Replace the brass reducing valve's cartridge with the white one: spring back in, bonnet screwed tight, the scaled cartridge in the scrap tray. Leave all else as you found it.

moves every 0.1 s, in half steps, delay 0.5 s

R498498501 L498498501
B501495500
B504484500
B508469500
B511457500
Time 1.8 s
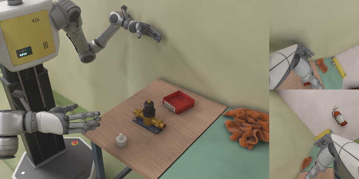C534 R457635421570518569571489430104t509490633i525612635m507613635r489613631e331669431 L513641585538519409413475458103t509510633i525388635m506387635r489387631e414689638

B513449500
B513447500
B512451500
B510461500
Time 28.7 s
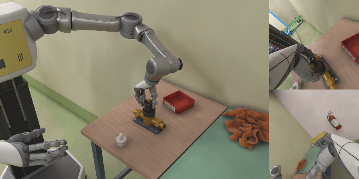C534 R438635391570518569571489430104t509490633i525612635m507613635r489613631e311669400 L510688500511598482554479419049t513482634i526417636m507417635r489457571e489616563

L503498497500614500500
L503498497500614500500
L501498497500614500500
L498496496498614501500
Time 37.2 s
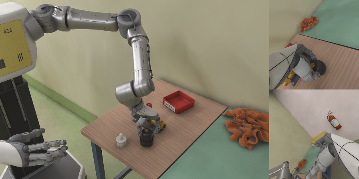C534 R438635391570518569571489430104t509490633i525612635m507613635r489613631e311669400 L507703465484599495406483469036t514476634i526423635m507424635r489454560e489606536

Lt500478495i498512498m500510497
L499498503500498500500t500493499i499504499m500504499
L499498503500496500500t500501500i500499500m500499500
L498498501
Li500499500m500499500
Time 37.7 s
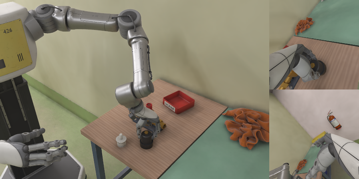C534 R438635391570518569571489430104t509490633i525612635m507613635r489613631e311669400 L506704465483598495405483472037t514476634i526423635m507424635r489454560e489606537

Lt500500499i500499500m500499500
L498494501t500502500i500497500m500497500
L498480501t499505500i500495500m500494500r500501503
L498462501t499504500r500501506
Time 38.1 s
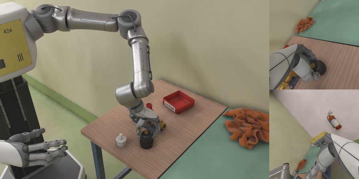C534 R438635391570518569571489430104t509490633i525612635m507613635r489613631e311669400 L506704465483598495406483471040t514479634i526422636m507422636r489454560e489607537

L499442503t500502500i500498500m500498500r500501506
L497428503r500501506
L498434501t500499500r500501505
L498452501r500501505
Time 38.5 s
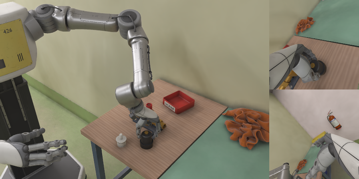C534 R438635391570518569571489430104t509490633i525612635m507613635r489613631e311669400 L506703465484598495406483471045t513480634i526418636m507419636r489454560e489606537

L498476501r500501503
hold
hold
L498496501
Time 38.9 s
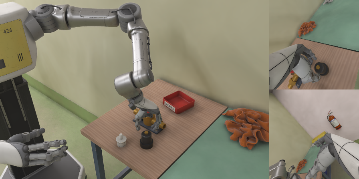C534 R437635391570518569571489431104t509490633i525612635m507613635r489613631e311669400 L506690465484599494406483471050t513483634i526416636m507417636r489456568e490598540

hold
hold
Li499499500m500501499
Lt499506501i498492501m499511495
